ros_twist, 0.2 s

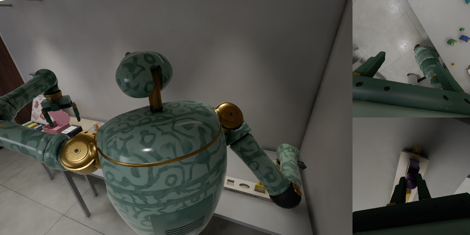R 12 -563 99, 2 2 -100, -98 18 -1, 22. L 429 392 504, 0 0 -100, 0 -100 0, 110. Base. Camera -462 75 899, 84 -23 -49, -30 -95 -8

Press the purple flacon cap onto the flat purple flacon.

right_twist: {linear: {x: -0.001, y: 0.002, z: 0.007}, angular: {x: -0.02, y: 0.01, z: 0.00}}
right_gripper: {position: 0.000}
left_twist: {linear: {x: 0.000, y: 0.000, z: 0.000}, angular: {x: 0.00, y: 0.00, z: 0.00}}
left_gripper: {position: 0.110}
cmd_vel: {linear: {x: 0.000, y: 0.000}, angular: {z: 0.00}}
